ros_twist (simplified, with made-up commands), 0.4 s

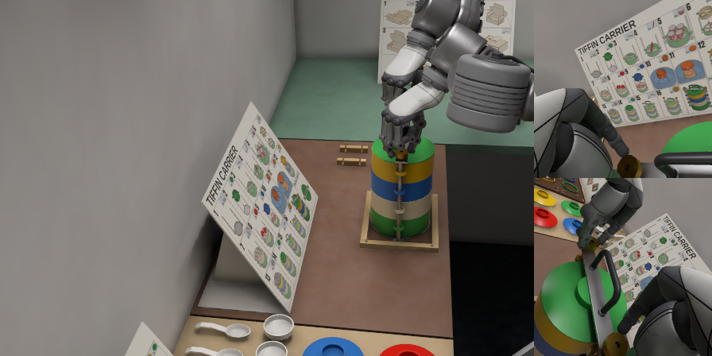R 559 -78 245, 1 0 -100, 63 78 0, 15, tips 15 29 134, 16 72 135, 7 47 80, -11 44 71. L 560 88 245, 0 0 -100, -86 -52 -1, 14, tips 15 -29 134, 17 -72 136, 7 -47 80, -11 -43 71. Base. Camera 539 1319 950, 21 -82 -53, -98 -20 -7

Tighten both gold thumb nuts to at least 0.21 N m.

right_twist: {linear: {x: -0.001, y: 0.001, z: -0.002}, angular: {x: 0.00, y: 0.00, z: 0.00}}
right_gripper: {position: 0.012}
right_thumb: {thumb_x: 0.000, thumb_y: 0.008, thumb_z: -0.002}
right_index: {index_x: 0.001, index_y: -0.014, index_z: -0.002}
right_middle: {middle_x: 0.000, middle_y: 0.000, middle_z: 0.000}
right_ring: {ring_x: 0.000, ring_y: 0.000, ring_z: 0.000}
left_twist: {linear: {x: 0.000, y: -0.001, z: -0.005}, angular: {x: 0.00, y: 0.00, z: 0.00}}
left_gripper: {position: 0.000}
left_thumb: {thumb_x: 0.002, thumb_y: -0.028, thumb_z: -0.008}
left_index: {index_x: 0.005, index_y: 0.031, index_z: -0.009}
left_middle: {middle_x: 0.000, middle_y: 0.002, middle_z: -0.006}
left_ring: {ring_x: 0.000, ring_y: -0.001, ring_z: -0.004}
cmd_vel: {linear: {x: 0.000, y: 0.000}, angular: {z: 0.000}}
